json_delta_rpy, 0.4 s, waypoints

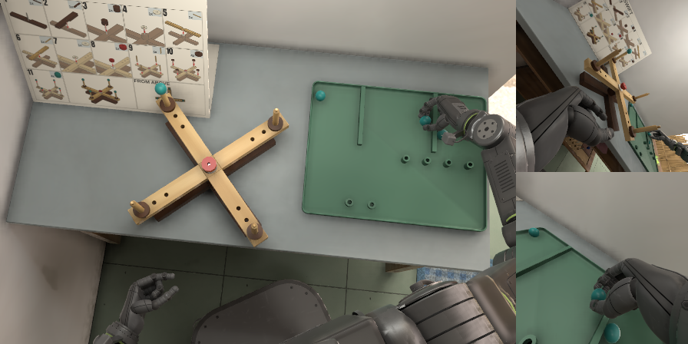R 398 -543 44, 11 32 -94, 94 -33 0, 15, tips 13 25 104, 20 52 105, 5 54 105, -8 34 51, -18 33 46. L 287 109 107, 1 -100 1, -91 0 41, 8, tips 12 -25 105, 13 -54 106, 6 -37 62, -8 -33 55, -18 -33 50. Base. Camera 187 -37 1130, 23 -10 -97, -40 -92 0

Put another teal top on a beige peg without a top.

{"right": {"position": {"x": 8.7, "y": 100.1, "z": 45.9}, "rotation": {"roll": 4.4, "pitch": -1.7, "yaw": 9.9}, "grip": 0.01, "thumb": {"thumb_x": 1.0, "thumb_y": 14.3, "thumb_z": -4.2}, "index": {"index_x": -1.2, "index_y": -6.8, "index_z": -2.5}, "middle": {"middle_x": -0.1, "middle_y": -8.2, "middle_z": -3.1}, "ring": {"ring_x": 0.0, "ring_y": 0.0, "ring_z": -1.7}, "little": {"little_x": 0.1, "little_y": 0.2, "little_z": -2.3}}, "left": {"position": {"x": -0.2, "y": 0.2, "z": 0.0}, "thumb": {"thumb_x": -0.1, "thumb_y": 0.0, "thumb_z": 0.0}, "index": {"index_x": -0.5, "index_y": -0.2, "index_z": 0.0}, "middle": {"middle_x": 0.0, "middle_y": 0.0, "middle_z": -0.5}, "ring": {"ring_x": -0.1, "ring_y": 0.0, "ring_z": 0.1}, "little": {"little_x": 0.3, "little_y": 0.0, "little_z": 0.0}}}
